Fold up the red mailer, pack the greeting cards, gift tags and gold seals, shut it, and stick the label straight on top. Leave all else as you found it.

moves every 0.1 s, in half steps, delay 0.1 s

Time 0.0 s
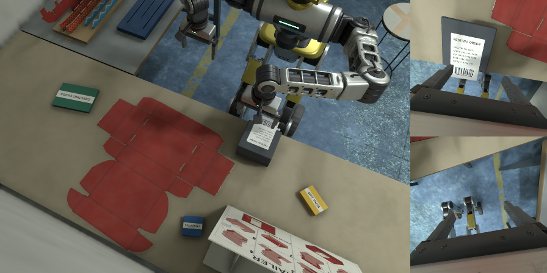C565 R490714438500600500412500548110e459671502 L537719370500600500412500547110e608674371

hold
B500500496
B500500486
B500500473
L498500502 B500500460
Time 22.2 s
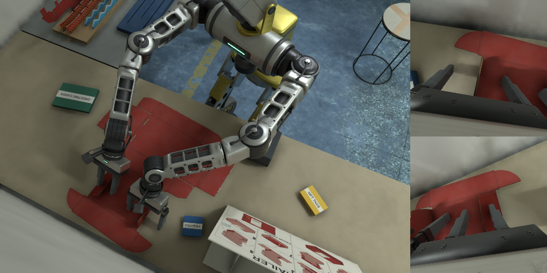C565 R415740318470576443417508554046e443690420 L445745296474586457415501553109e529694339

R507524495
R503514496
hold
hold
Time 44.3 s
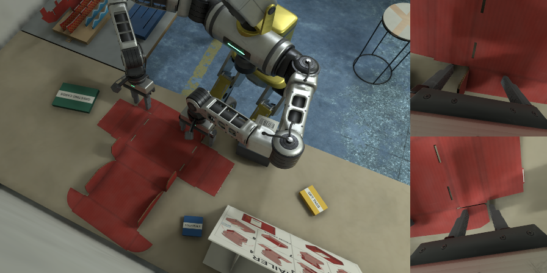C565 R436746402497598480416508554048e420680482 L487746368494600493416498554109e549688329

R510506492
R512504490
R509498494
R507490495
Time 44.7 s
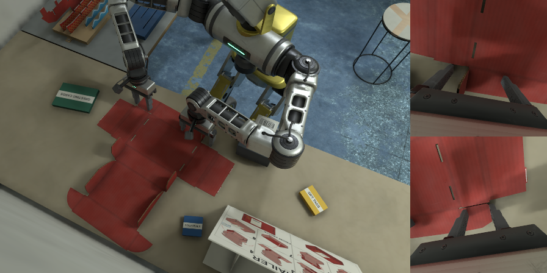C565 R437746402497598481416508554049e420679480 L487746368494600493416499554108e549688329

R509480494
R512474492
R514472490
R516472489
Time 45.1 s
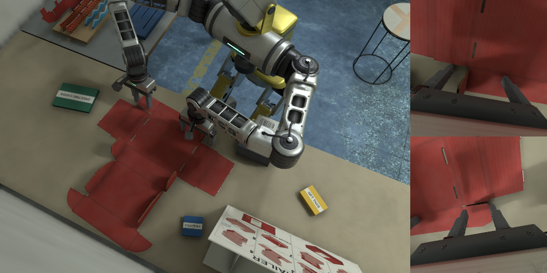C565 R438741401496598481416507554049e421677480 L487746368494600493416499554109e549688329

R519472485
R519478487
R505498497
R486522508e499508516
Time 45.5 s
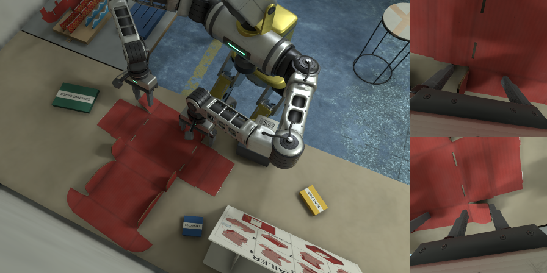C565 R439736400496598481416507554048e421676479 L487746368494600493416498554109e549688329

R479542513
R484548509 L502518498
R493536503
R505514497
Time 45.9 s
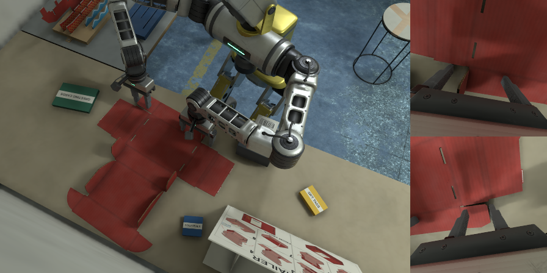C565 R436744402498598480416509554046e420679482 L487746368494600493416498554109e549688329

R512486492
R517466487
R524460482
R531464477
